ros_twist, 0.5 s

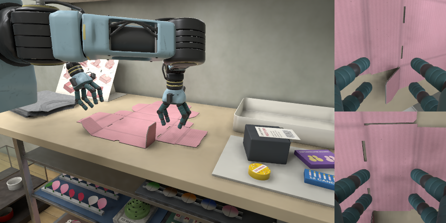R 510 -313 900, 0 1 -100, 0 -100 -1, 50, tips 19 -33 131, 19 33 131, -19 33 131, -19 -33 131. L 466 43 939, 1 -50 -87, 1 -87 50, 50, tips 18 33 131, 19 -33 131, -19 -33 131, -19 34 131. Base. Camera -232 -636 1223, 85 40 -33, 43 -90 1

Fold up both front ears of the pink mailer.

right_twist: {linear: {x: 0.000, y: 0.000, z: -0.049}, angular: {x: 0.00, y: 0.00, z: 0.00}}
right_gripper: {position: 0.050}
right_thumb: {thumb_x: 0.000, thumb_y: 0.000, thumb_z: 0.000}
right_index: {index_x: 0.000, index_y: 0.000, index_z: 0.000}
right_middle: {middle_x: 0.000, middle_y: 0.000, middle_z: 0.000}
right_ring: {ring_x: 0.000, ring_y: 0.000, ring_z: 0.000}
left_twist: {linear: {x: -0.091, y: -0.026, z: -0.082}, angular: {x: 0.00, y: 0.00, z: 0.00}}
left_gripper: {position: 0.050}
left_thumb: {thumb_x: 0.000, thumb_y: 0.000, thumb_z: 0.000}
left_index: {index_x: 0.000, index_y: 0.000, index_z: 0.000}
left_middle: {middle_x: 0.000, middle_y: 0.000, middle_z: 0.000}
left_ring: {ring_x: 0.000, ring_y: 0.000, ring_z: 0.000}
cmd_vel: {linear: {x: 0.000, y: 0.000}, angular: {z: 0.000}}
